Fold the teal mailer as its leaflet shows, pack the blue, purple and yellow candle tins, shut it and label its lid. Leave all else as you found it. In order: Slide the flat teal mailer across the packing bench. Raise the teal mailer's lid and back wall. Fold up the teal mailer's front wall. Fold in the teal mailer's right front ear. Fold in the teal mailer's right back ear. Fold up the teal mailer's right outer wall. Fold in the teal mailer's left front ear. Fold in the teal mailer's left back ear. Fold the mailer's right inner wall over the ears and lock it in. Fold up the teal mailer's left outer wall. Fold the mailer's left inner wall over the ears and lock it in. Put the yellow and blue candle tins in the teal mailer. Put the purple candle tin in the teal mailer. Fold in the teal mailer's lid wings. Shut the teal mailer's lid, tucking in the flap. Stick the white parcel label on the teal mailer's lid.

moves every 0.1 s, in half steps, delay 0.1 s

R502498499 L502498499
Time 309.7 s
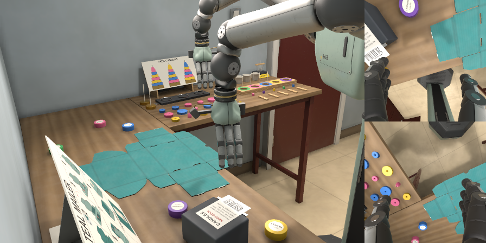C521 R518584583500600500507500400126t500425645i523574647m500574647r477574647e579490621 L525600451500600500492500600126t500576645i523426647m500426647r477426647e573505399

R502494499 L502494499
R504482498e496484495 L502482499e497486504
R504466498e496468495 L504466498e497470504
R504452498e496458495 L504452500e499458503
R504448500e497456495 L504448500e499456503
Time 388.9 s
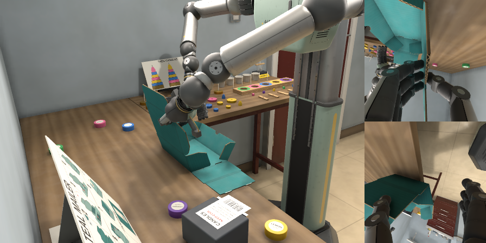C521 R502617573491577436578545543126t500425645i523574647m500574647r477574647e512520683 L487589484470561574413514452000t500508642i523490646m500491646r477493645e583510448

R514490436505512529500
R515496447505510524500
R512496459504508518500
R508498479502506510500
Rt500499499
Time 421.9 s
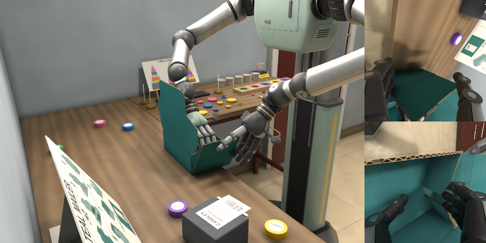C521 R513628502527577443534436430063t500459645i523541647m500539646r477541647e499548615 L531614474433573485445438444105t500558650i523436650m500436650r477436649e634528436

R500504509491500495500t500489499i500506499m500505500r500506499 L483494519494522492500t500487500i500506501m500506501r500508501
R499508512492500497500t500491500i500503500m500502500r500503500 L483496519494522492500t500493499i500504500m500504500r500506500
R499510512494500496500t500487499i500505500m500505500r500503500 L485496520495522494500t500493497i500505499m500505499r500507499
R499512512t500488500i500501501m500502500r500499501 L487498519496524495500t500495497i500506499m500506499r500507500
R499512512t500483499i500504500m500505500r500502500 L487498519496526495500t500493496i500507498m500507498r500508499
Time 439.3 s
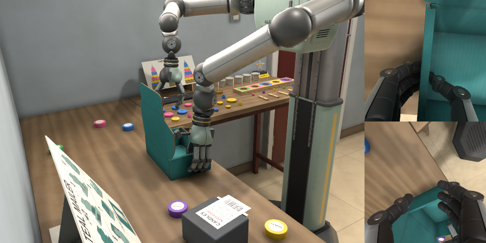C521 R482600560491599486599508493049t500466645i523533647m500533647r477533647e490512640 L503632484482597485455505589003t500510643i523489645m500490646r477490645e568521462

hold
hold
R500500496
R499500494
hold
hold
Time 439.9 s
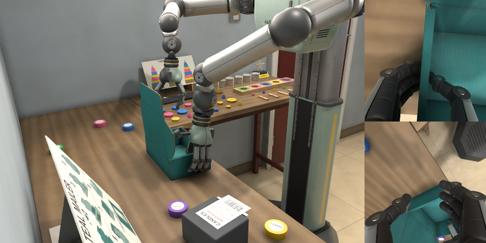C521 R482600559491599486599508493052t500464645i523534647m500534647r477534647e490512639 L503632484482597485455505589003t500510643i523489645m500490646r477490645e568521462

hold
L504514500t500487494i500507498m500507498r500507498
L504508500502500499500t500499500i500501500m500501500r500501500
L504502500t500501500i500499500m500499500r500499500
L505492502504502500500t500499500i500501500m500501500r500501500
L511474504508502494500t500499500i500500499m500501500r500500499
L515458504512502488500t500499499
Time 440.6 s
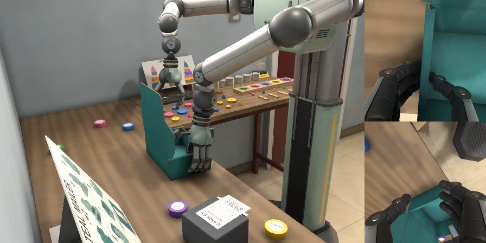C521 R482600559492599486599507493052t500464645i523534647m500534647r477534647e490512640 L503631485482598488456503590007t500513644i523488646m500488646r477488646e570519460

L515444504512500488500t500502499i500498499m500498499r500497499
L512440503509500491500t500500499i500499500m500499499r500499500
L505440502505500496500t500501499i500498500m500497499r500498500
L504448500t500502501i500498502m500498501r500498502
L502464499t500501500i500498501r500498501
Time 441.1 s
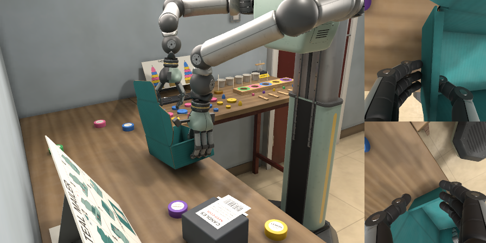C521 R482600559491599486599508493052t500464645i523534647m500534647r477534647e490512640 L506616485490599495456500590011t500515644i523486645m500486645r477486645e572511457

L502480499t500494499i500501500m500503500r500502500
L503492501t500486494i500507497m500508497r500507497
L503496501t500483493i500508497m500510497r500509497
Lt500503502i500500501m500500501r500500501
Lt500505504i500499502m500500502r500500502
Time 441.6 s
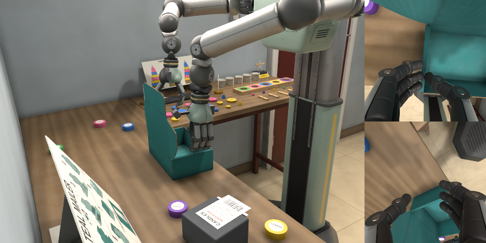C521 R482600559492599486599508493052t500464645i523534647m500534647r477534647e490512640 L506612485490599495456500590000t500504640i523491644m500490645r477491644e572509457

L503502501t500504504i500500502m500502501r500500502
L503508501t500500502i500502501m500504500r500503501
L502514499t500497501i500504500m500505500r500504500
L502518499t500496500i500504500m500504500r500505500
L503518501t500497500i500504500r500504500
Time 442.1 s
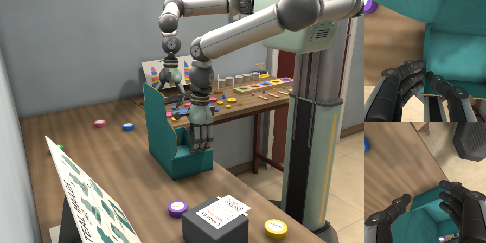C521 R482600559492599486599508493052t500464645i523534647m500534647r477534647e490512640 L506615485490599495456500590000t500508645i523491646m500493647r477492647e571511457

L504516503t500499499i500502500m500501499r500499500
L502522504t500497499i500500499m500503499r500499501
L503528505i500499500r500499501
L501528506t500488494i500504498m500507497r500503500
L501532506t500479488i500509496m500512494r500508499
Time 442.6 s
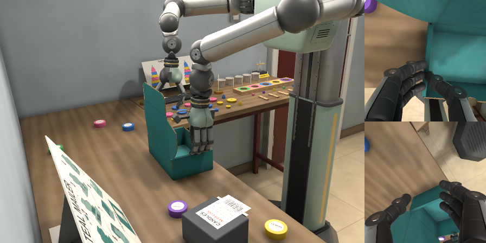C521 R482600559491599486599508493052t500464645i523534647m500534647r477534647e490512639 L506616485491599495457501590000t500508645i523493646m500493647r477495643e571512458

L503530505501500502500t500476485i500511495m500515493r500511498
hold
hold
hold
R479508508502496499500t500499500i500502500m500501500r500501500 L503526505
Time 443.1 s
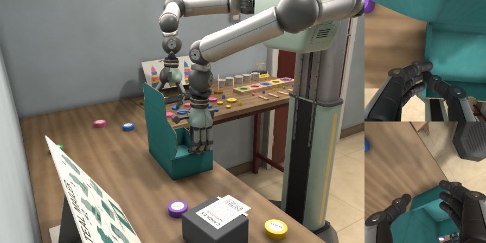C521 R482600559491599486599508493052t500464645i523534647m500534647r477534647e490512639 L506616485492600496458501591000t500504643i523504641m500493647r477494643e570512458

R457520516504494498500e500500500 L503520505
R433530527505492497500t500496500i500504500m500504500r500504500e500498500 L503512505
R417530535507488497500t500499500i500501500m500501500r500501500 L503500505i500499500
R409524545508486498500t500496500i500504500m500504500r500504500 L503486505t500485492i500496502m500511495r500508499
R407516552508486498500t500498500i500501500m500501500r500501500 L504470503t500498498i500491504m500505497r500501500
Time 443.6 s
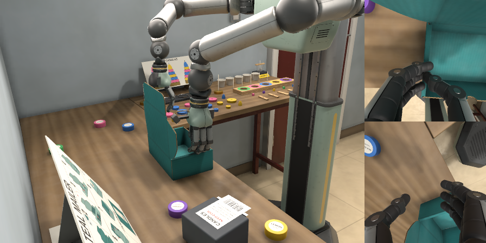C521 R466607565495599490600505501056t500462645i523537647m500536647r477537647e490513639 L506615485492600496458500591000t500503643i523504641m500491647r477495645e571511458

R409510556508488498500t500495500i500504500m500505500r500504500 L503450501t500511502i500485505m500498499r500491502
R410510558508488498500t500498500i500501500m500501500r500501500 L505444502501496502500t500508503i500491504m500502499r500492503
R410510558507486497500t500496500i500504500m500504500r500504500 L510452498503486501500t500508502i500492502m500498500r500492502
R412512552507486497500t500493500i500507500m500507500r500507500 L514464493504474503500m500499500r500497501
R426510544506490499500 L518476491506462504500t500507500i500494500m500495500r500494500
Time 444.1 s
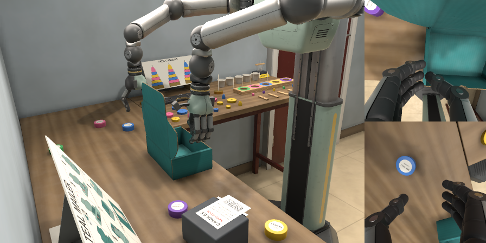C521 R443610579499600496599502513063t500459645i523540647m500540647r477540647e489513634 L507605485490599496453499588002t500510644i523491646m500490647r477491646e573506455

R446506532507494501500 L523486492506454504500t500502500i500498500m500499500r500499500
R473500517505496502500 L527490492508450503500t500504500i500496500m500496500r500496500e524502480
R494498505501498502500 L527488492509448505500t500502500i500498500m500498500r500498500e526502481
R505498502 L527488492509448505500t500505500i500495500m500495500r500495500
L527488492508448503500t500502500i500499500m500498500r500498500
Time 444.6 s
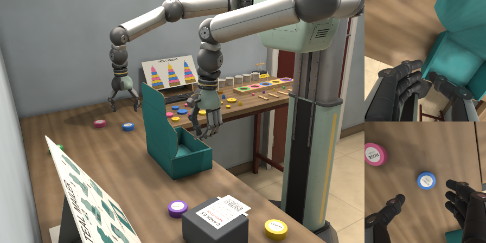C521 R430612586500600500598500519076t500453645i523546647m500546647r477546647e489514625 L513600483488599498418491557012t500516645i523485646m500486647r477486646e583506448

L524488491506448504500t500505500i500496500m500496500r500496500
L526492485506450504500t500502500i500498500m500498500r500498500
L533498462507452501500t500505500i500495500m500495500r500495500
L541506437506456499500t500502500i500498500m500498500r500498500
L547516416505460496500t500505500i500496500m500496500r500496500
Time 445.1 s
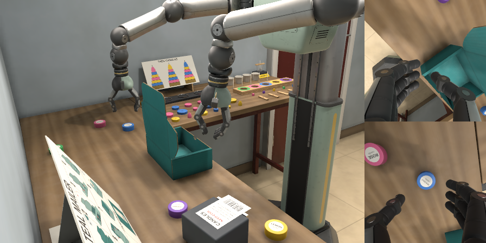C521 R430612587500600500598500519076t500452645i523546647m500546647r477546647e489514625 L519598478486599498402487518021t500520645i523481646m500482647r477481646e590507444

L548520405502464495500t500502500i500498500m500498500r500498500
R503498501 L549520397502464495500t500505500i500495500m500495500r500495500e551504481
L550520399504464494500t500502500i500498500m500498500r500498500e548504484
L550520399504462494500t500504500i500496500m500496500r500496500e541504488
L550520399502464495500t500502500i500499500m500498500r500499500
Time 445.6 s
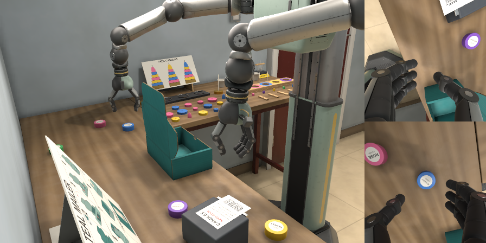C521 R430612586500600500598500519076t500452645i523546647m500546647r477546647e489514625 L531603452491600498402491481031t500525645i523476646m500476647r477476647e605509437

L549518397502464495500t500505500i500496500m500495500r500496500
L548520400502464495500t500502500i500499500m500499500r500498500
L549520397502462495500t500504500i500495500m500496500r500495500
L547520403502464495500t500501500i500498500m500499500r500498500
L540516420502470495500t500504500i500495500m500496500r500496500
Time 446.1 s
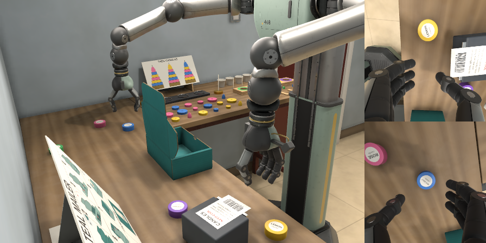C521 R430612586500600500598500519076t500452645i523546647m500546647r477546647e489514625 L544609424497600499414497449039t500529645i523473646m500473647r477473647e614512435

L530510442501478497500t500507500i500493500m500493500r500494500
L517504470499488498500t500510500i500490500m500490500r500490500
Lt500512500i500489500m500489500r500489500
Lt500512500i500490500m500489500r500489500
Li500493500
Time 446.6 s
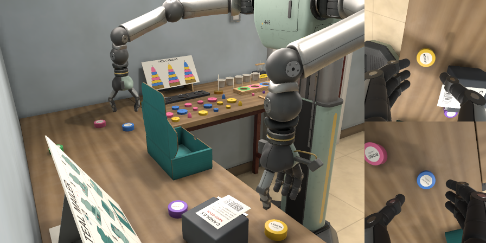C521 R430612586500600500598500519076t500452645i523546647m500546647r477546647e489514625 L550612411500600500424500435062t500540645i523460647m500461647r477461647e615513435

Lt500505500
hold
R504498503
R505500506
hold
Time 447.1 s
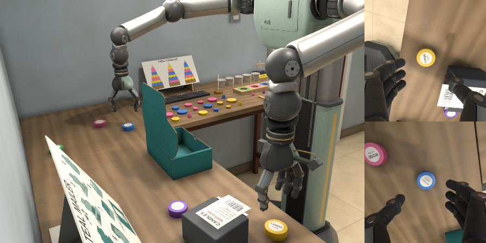C521 R431612586500600500598500519076t500452645i523546647m500546647r477546647e489514625 L550612411500600500424500435073t500546645i523456647m500455647r477455647e615513435

hold
hold
R504518503t500501500i500499500r500499500 L505518497t500499500i500501500m500501500r500501500
R504540503t500503500m500499500 L506540495i500502500r500502500
R502562504t500513499i500494499m500494499r500494499 L507560492t500498500i500501500r500501500
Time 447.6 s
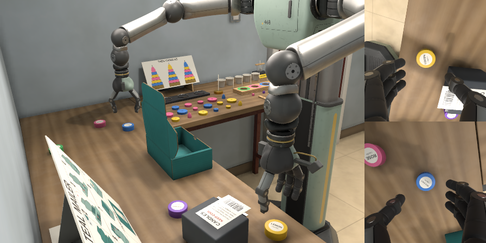C521 R431616587500600500598500519075t500453645i523546647m500546647r477545647e489517625 L551616410500600500424500435073t500546645i523456647m500456647r477456647e614515436

R502568504t500502500i500498500m500498500r500498500 L507568492t500492500i500504500m500504500r500504500
R504562503500500500500t500502500i500496500m500496500r500496500 L506564495t500498500i500503500m500503500r500503500
R504548503t500506500i500496500m500496500r500496500 L504548500t500496500i500505500m500505500r500505500
R504534505t500514498i500493499m500493499r500492499 L504534503t500495500i500503500m500503500r500503500
R504524503t500501500i500498500m500498500r500498500 L502524504t500487498i500506499m500506499r500506499
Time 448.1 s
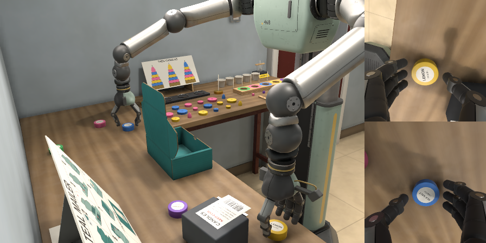C521 R431631587500600500598500519058t500463645i523539646m500539647r477538646e491526618 L551631409500600500424500435063t500541645i523461647m500460647r477461647e610523437

R504512503i500499500m500499500 L504512503t500499500i500501500m500501500r500501500
hold
L501498502m500499500
R504498503 Lt500503500
hold
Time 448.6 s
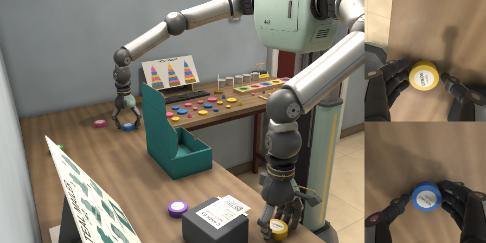C521 R430633587500600500598500519060t500461645i523538646m500538647r477538647e491528617 L551633409500600500424500435060t500539645i523462647m500462647r477462647e609524438

Rt500502500i500498500m500498500r500498500 Lt500498500i500502500m500502500r500502500
Rt500505500i500495500m500495500r500495500 Lt500495500i500505500m500505500r500505500
Ri500492500m500492500r500491500 Lm500509500
Rt500505500i500495500m500495500r500495500 Lt500495500i500505500m500505500r500505500
Rt500505500i500495500m500499500r500495500 Lt500499500i500505500m500501500r500505500
Rt500502500i500499500m500499500r500499500 Li500505500m500499500r500505500
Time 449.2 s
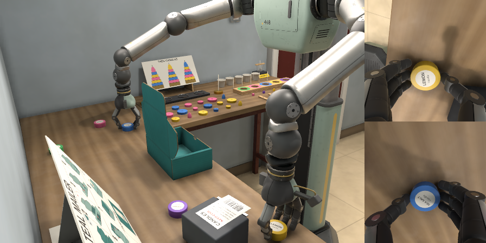C521 R430633587500600500598500519052t500465645i523531646m500534647r477531647e491528617 L551633409500600500424500435052t500536645i523468647m500466647r477468647e609524438

Rt500506498i500498499m500495499r500497499 Lt500497500i500501500m500502500r500501500
Rt500511498i500496499m500491499r500495499 Lt500492498i500502499m500506499r500502499
Rt500512497i500495499m500490498r500495499 Lt500487497i500504499m500508499r500504499
Rt500512497i500495499m500488498r500495499 Lt500487497m500509498
Rt500512498i500495500m500487498r500495500 Lt500487497i500505499m500512498r500505499
